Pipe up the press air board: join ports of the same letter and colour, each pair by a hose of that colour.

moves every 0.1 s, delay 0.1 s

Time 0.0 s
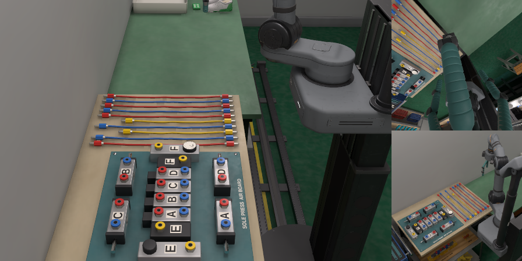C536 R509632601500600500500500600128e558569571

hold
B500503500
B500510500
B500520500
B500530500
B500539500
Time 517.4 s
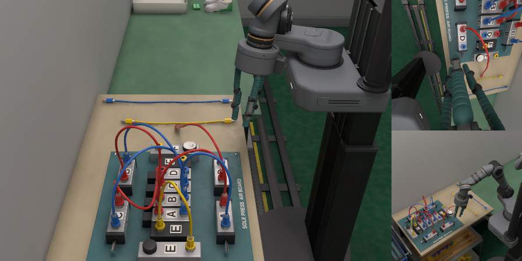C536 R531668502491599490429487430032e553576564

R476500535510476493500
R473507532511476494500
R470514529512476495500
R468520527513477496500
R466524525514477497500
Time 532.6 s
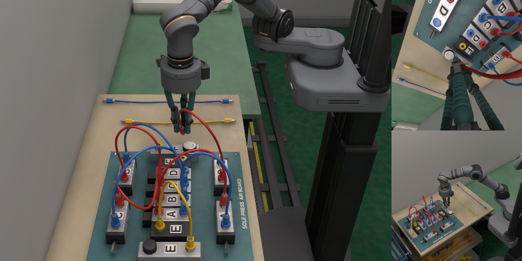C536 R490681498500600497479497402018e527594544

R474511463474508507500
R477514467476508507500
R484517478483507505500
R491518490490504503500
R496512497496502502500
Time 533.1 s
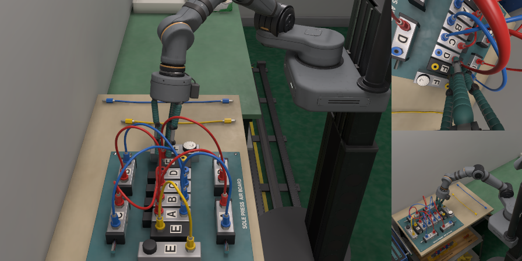C536 R480687484489593465469464412018e525598551

R499505500
hold
hold
hold
hold
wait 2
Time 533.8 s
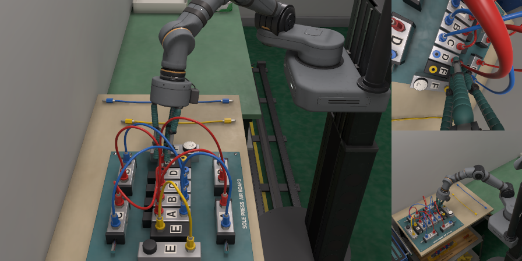C536 R480690484487592464469461413018e526599551

hold
R500504500
R500507500500500501500
R500509500
R500508501
R500508501
R501509501
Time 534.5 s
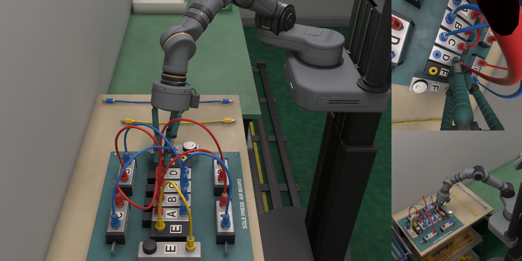C536 R480693484486592464469461413018e525601551

R502516501502500499500
R502523502504500497500
R502521502504500497500
R503521503504500497500
R504521503
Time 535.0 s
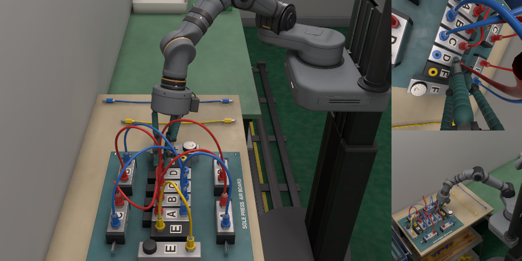C536 R480696484486592464469461413018e524603550

hold
R504519503504499497500
hold
R503519503505500496500
R503518503504500496500
R502511502502500498500
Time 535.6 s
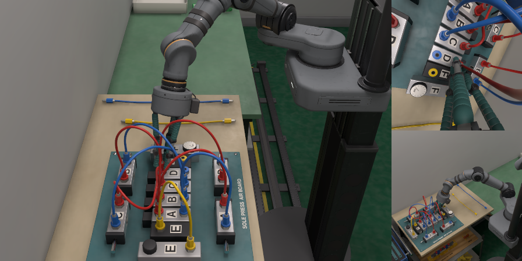C536 R480697484486592464469461413017e524603550

R502502501500499499500
R501498500499499500500
R501494499499500500500
R501494499499500500500
hold
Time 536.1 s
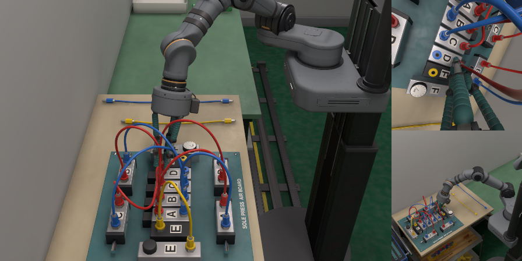C536 R480697484486592464469461413017e525602551

hold
hold
hold
hold
hold
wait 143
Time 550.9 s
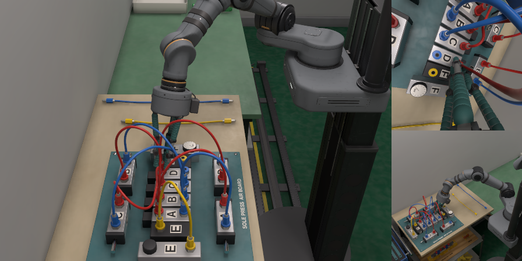C536 R480697484486592464469461413017e525602550

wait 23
R501494500498500500514
hold
R501494500
hold
hold
R502496506502501500500
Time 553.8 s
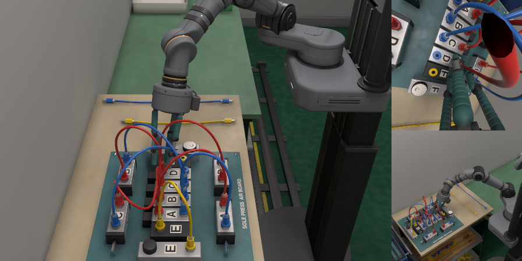C536 R480695484486591462469460414031e525602551

R505485513504502499500
R510480524506505497500
R514482537509510496500e513483515
R517490545511516495500e514485514
R519498550512520493500
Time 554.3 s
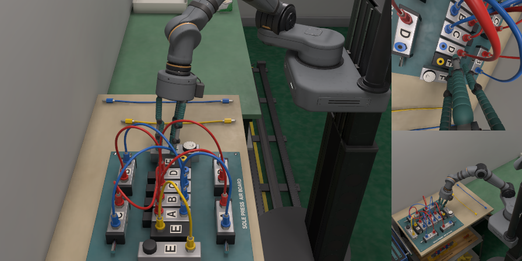C536 R485687496486595473458470414031e531593558

R519504550512522491500
R519505550512522490497
R518505552512522489500
R518505552511522489500
R519506551510521487500
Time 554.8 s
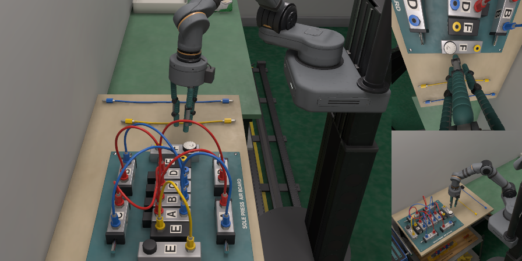C536 R494688520495600495427493432028e533589563

R519506550510520485500
R519507551510519483500
R519507551509517482500
R520507550508516480500
R520508549508515478500
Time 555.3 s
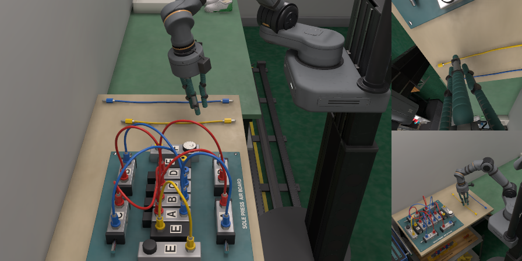C536 R504691547523597509410525464028e528589571

R520509549507513477500
R519509549506512477500
R520510549505512477500
R520510548504512477500
R517512538502510481500
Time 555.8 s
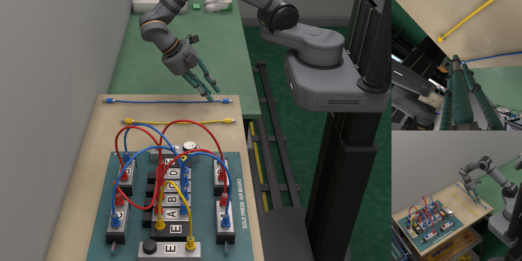C536 R517697577567574506426567492028e508604585

R513516524501507487500
R509512511501504493500
R504505503
hold
hold
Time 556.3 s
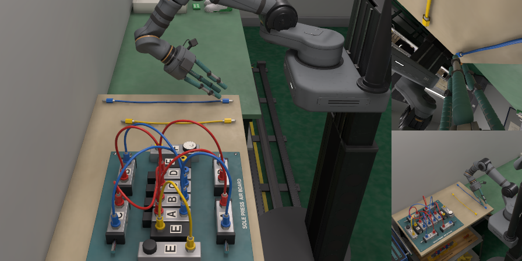C536 R522702586579561499439579500028e502612591

R504504499500499500500e503505500
R508508497e502505498
R509511497e500504497
R507512497e500504498
R505511499501499500500e500506497
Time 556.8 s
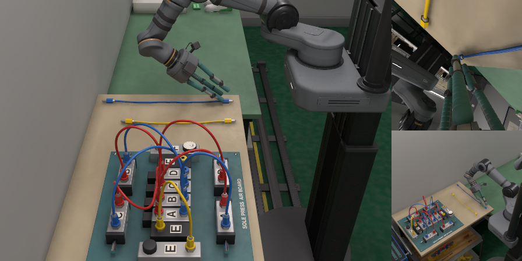C536 R525705585579561500439579499028e503614590

R503509500500499500472
R501506500
R500504500
hold
R501503501
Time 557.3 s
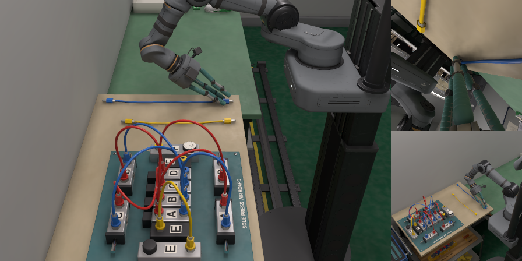C536 R526708584579561501439579499021e502616590

R502503501
R502502501
R501500501
R500498501
R500491499
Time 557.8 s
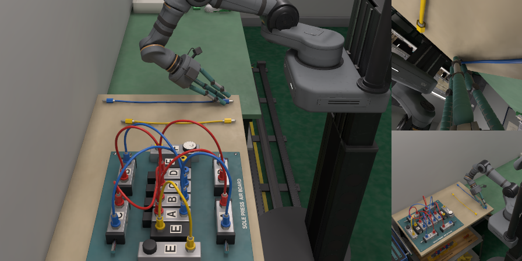C536 R526708584579561501439579499019e502616590

R499484497
R499479495
R500479495
R500487497
R500495499
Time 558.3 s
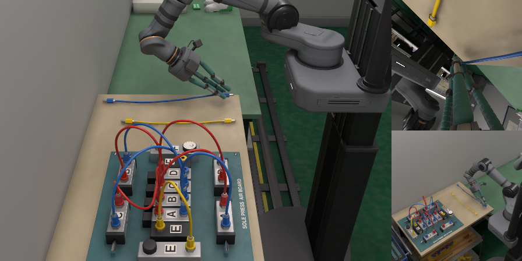C536 R526699582579562501438579499019e505609589

hold
hold
hold
hold
hold
hold
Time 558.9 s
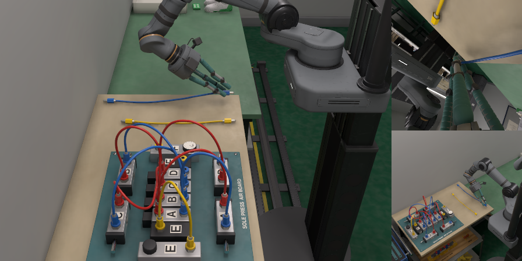C536 R526699582579561501439579499019e505609589

hold
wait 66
R501495496500502505500
R501489490500503511500
R502486476499506518500
R503485462499509522500
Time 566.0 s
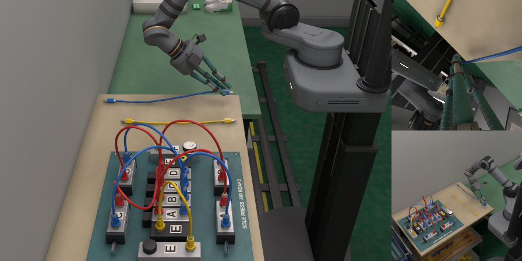C536 R526695577568573498427569502019e514598589

R503485455500510523500
R502486452501511523500
R502487451501512523500
R502487451502512523500
R502488452503511523500e544483493
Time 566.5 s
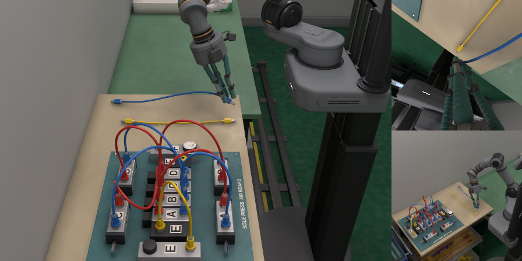C536 R527689554533594491408534519019e537582585

R501488451504511523500
R502488450505512523500
R502489449506512523500
R501490448506511523500
R500491449506509522500
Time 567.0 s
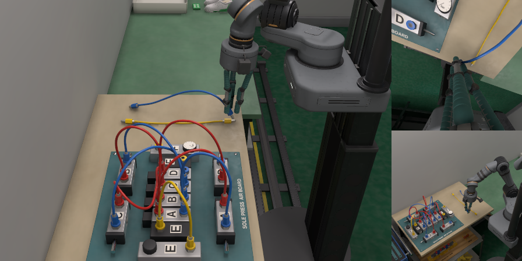C536 R527682527489599499408490539019e554576575

R498492449507505521500
R495494450506501520500
R492497452505493518500
R490501456504486515500
R490510465506484512500
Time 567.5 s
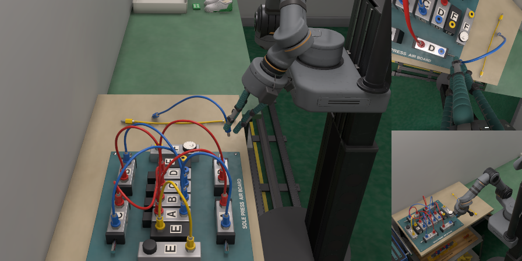C536 R525679500455589509418455534019e560583547

R491519475508485511500
R494523487509491509500
R498521497509496506500
R499513501505499503500
hold
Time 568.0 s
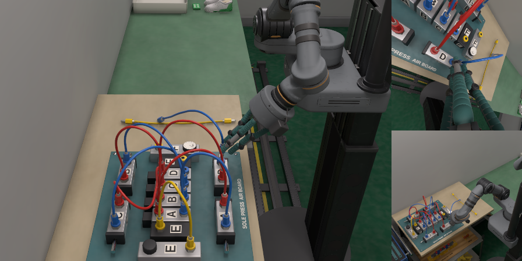C536 R522689490439579512422438512019e564595528

hold
R500500502
hold
hold
hold
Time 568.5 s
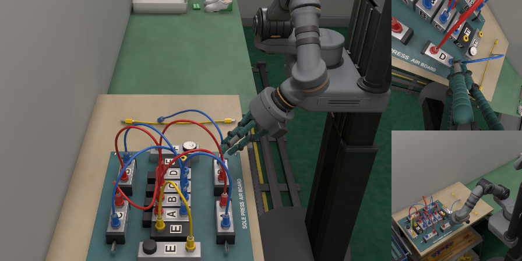C536 R522689491439579512422438512019e564594528

hold
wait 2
R500503500
R499507500501500501500
R499509500
R500508500
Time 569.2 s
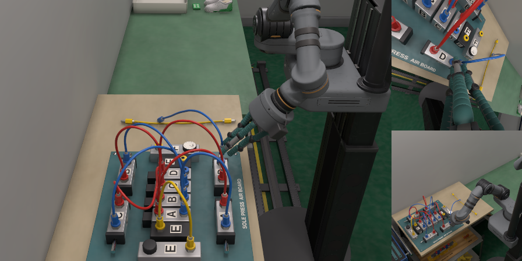C536 R522690491439578512422438512019e564595528

R500508501
R500509501500500499500
R500512501501501498500
R500514502501501497500
R500513503501501497500
